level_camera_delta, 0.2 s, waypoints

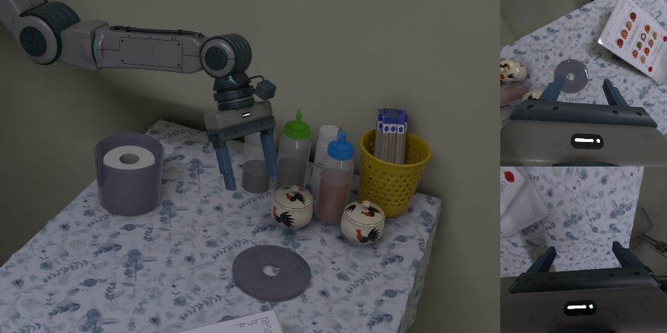R -329 754 544, 0 100 0, -38 0 -93, 110. L 59 720 1058, 27 88 -40, -82 0 -57, 77. Camera 943, 4 55 83, 100 -8 0

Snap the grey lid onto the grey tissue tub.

R500504500500500500500 L500504499
